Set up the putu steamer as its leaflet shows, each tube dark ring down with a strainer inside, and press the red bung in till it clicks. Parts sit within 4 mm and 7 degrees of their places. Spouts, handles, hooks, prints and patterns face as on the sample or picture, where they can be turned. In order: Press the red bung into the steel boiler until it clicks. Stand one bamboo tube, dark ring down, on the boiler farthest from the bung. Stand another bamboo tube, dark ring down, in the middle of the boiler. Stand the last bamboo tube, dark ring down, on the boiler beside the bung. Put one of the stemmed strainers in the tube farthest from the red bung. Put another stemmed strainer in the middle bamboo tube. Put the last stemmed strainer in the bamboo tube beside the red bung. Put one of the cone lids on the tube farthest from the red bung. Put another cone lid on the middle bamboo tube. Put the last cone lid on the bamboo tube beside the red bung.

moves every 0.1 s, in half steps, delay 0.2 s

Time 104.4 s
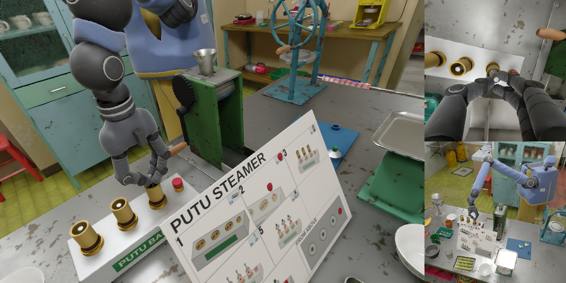C536 R452589342502600508566493575000t500488676i515512679m485505676e396451422

hold
Rt500503499i500495498
Rt500499500i500499500
Rt500498500i500502500m500502500
Rt500497500i500503500m500503500
Rt500497499i500504499m500505500
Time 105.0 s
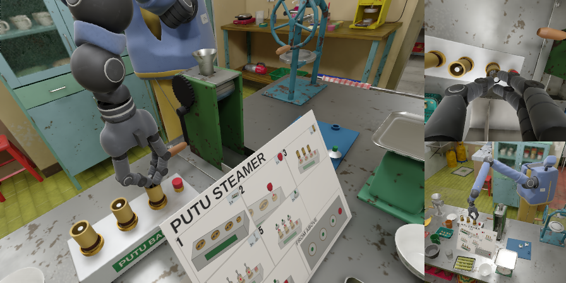C536 R452589342502600508566493575000t500486677i515513679m485505676e396451422

Rt500496500i500504500m500507501
Ri500502499m500507501
Ri500501500m500506502
R501490501t500495500i500504500m500508501
R503480503t500496500
